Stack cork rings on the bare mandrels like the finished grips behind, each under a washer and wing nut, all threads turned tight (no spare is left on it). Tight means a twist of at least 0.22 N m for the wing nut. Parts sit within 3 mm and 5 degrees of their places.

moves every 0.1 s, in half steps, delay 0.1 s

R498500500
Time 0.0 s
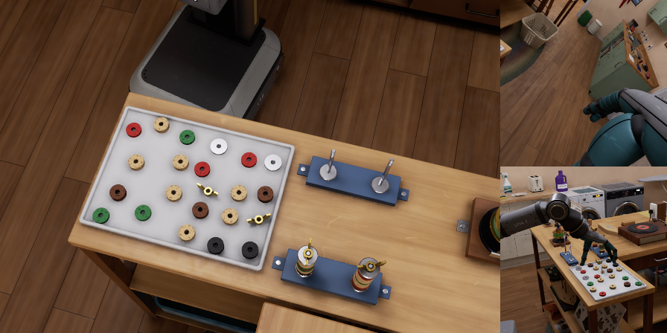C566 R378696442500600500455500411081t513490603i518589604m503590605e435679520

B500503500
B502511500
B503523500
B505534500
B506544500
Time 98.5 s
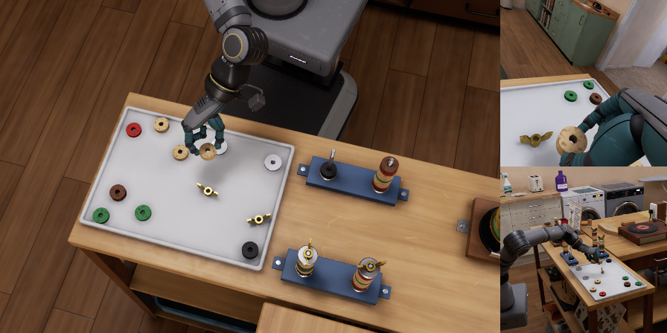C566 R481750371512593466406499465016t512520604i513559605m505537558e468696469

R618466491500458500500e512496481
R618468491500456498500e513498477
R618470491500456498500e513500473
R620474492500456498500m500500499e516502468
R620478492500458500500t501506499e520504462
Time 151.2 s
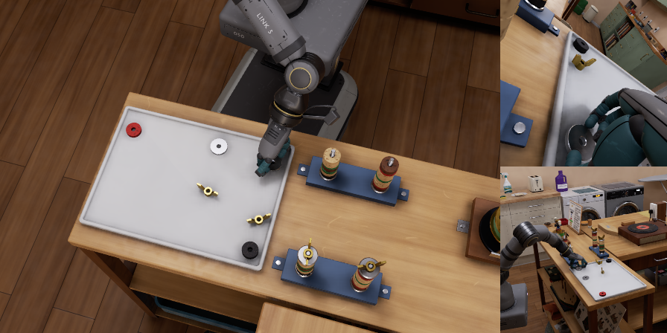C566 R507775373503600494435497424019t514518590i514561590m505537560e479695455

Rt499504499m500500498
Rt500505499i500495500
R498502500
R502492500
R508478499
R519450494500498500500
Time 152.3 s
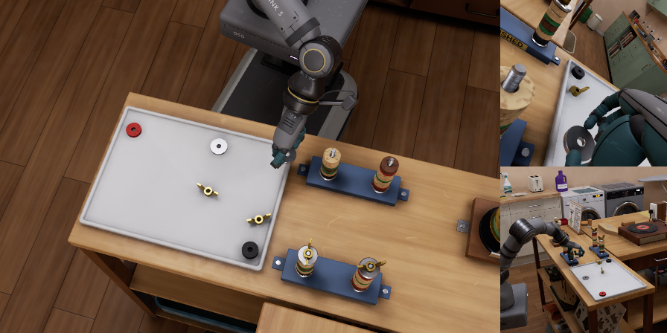C566 R519753370502600494443497418018t514518591i514561591m505537555e483691457

R595412475500476500500t501510497
R608428474500476500500i502490496m500501499e545510455
R616448471500478500500t501511497i502489496e553518444
R620466471500478498500t501512496e561524439
R612486473498482498500t501513496i502488495e565526445
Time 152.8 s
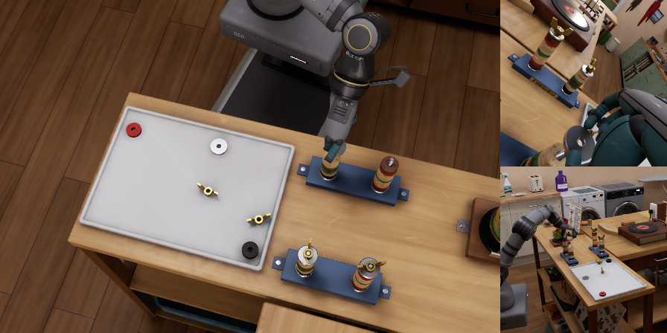C566 R540739365503600496457497410018t514518591i514560592m505538554e494694447

R597498477498486500500m500500499e560528454
R572506482
R548506487
R523504495
Rt501509497i501492497
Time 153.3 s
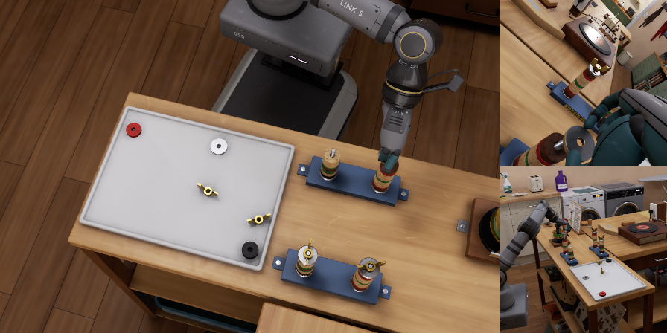C566 R559739360503600496464497407018t514518591i514560592m505538553e505699439

R500498500t500506498i500494498
R498498500
Ri501494498
R496498500498498496500
R496498502496500483500
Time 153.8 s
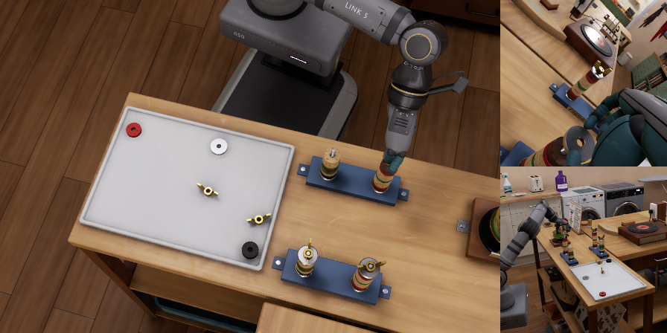C566 R559739360504600495464497407018t514518591i514560592m505538553e505699439

R496498502495500477500
R496502502496500481500
R498508500
R500516500
R498524500t500504499i500496499
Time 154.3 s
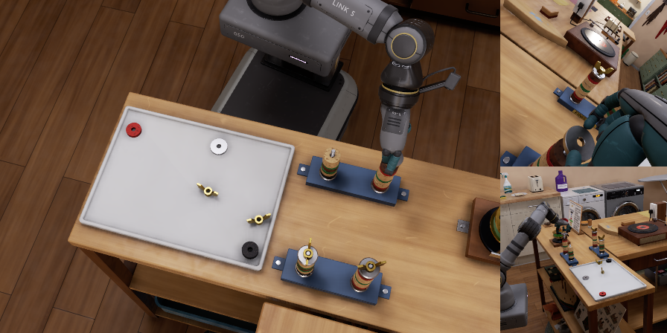C566 R560740360515599493465498406018t514518591i514560592m505538553e500698441

R498528502t500501500i500499500
R496526502t500499500i500501500
R498518500t500498500i500502500
R498506500t500496500i500504500m500499502
Rt499492501i499507500m500499505
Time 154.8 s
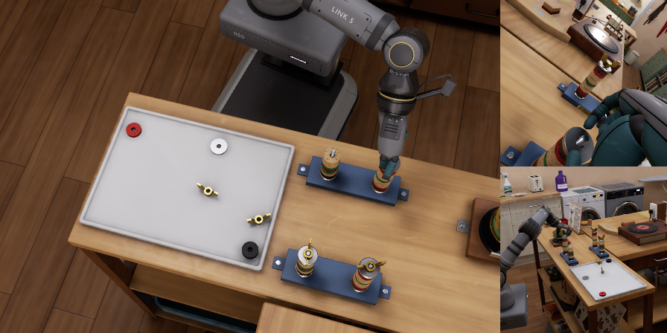C566 R560745360515599493465498406020t514517591i514562592m505538553e500698440

Rt499492500
Rt498495500m500500505
R492498501t500499499m500500505
R477494505e481498508
R458492511m500500503e468492518
